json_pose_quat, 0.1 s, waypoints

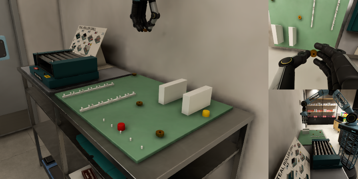R 655 -401 316, 0 -1 -100, 27 96 -1, 19, tips 0 -20 175, 30 11 176, 0 22 180, -30 12 176. Base. Camera -227 -853 384, 81 47 -36, 50 -86 0
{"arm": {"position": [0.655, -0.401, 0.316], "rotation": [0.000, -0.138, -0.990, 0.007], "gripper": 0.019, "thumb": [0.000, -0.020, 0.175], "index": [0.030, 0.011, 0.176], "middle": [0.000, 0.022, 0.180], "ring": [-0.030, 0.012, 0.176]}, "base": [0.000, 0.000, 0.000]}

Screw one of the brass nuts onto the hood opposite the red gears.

{"arm": {"position": [0.666, -0.330, 0.321], "rotation": [0.003, 0.024, -1.000, 0.001], "gripper": 0.005, "thumb": [0.000, -0.014, 0.173], "index": [0.030, 0.011, 0.177], "middle": [0.000, 0.009, 0.176], "ring": [-0.030, 0.013, 0.176]}}
